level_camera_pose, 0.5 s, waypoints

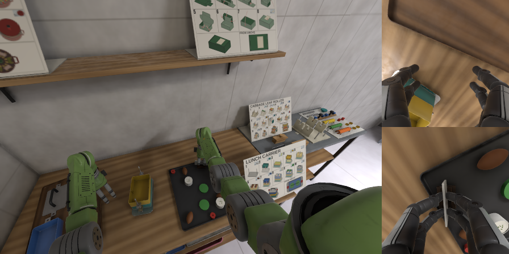R 72 795 577, 0 100 0, -9 0 -100, 0, tips 18 -8 147, 18 7 147, -18 9 147, -18 -6 146. L -449 737 351, 0 100 0, -77 0 64, 105, tips 18 61 147, 18 -60 147, -18 -61 147, -18 61 147. Base. Camera 1689, 0 65 76, 100 0 0
R518699394500600500491500400000t500500500i500500500m500500500r500500500 L388684338500600500423500564105t500500500i500500500m500500500r500500500 B500500500

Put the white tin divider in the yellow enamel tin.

R518699394500600499520499402000t500512494i500482491m500483491r500514493 Lm500501500
